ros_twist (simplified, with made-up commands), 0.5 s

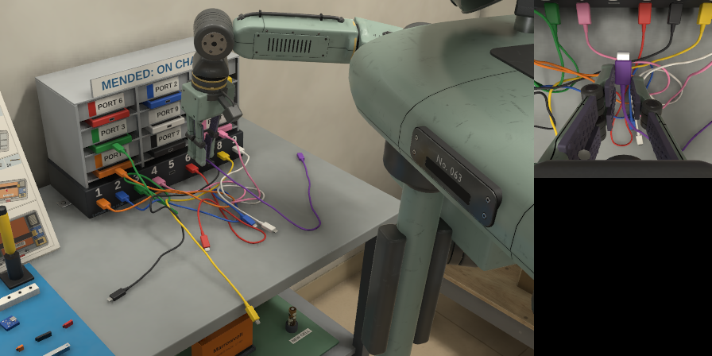R 693 224 119, 15 6 -99, 38 -92 0, 16. Base. Camera -392 490 737, 80 -29 -52, -33 -94 2

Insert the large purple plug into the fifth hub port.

twist: {linear: {x: 0.076, y: 0.049, z: -0.125}, angular: {x: 0.00, y: 0.00, z: 0.00}}
gripper: {position: 0.000}
cmd_vel: {linear: {x: 0.000, y: 0.000}, angular: {z: 0.000}}
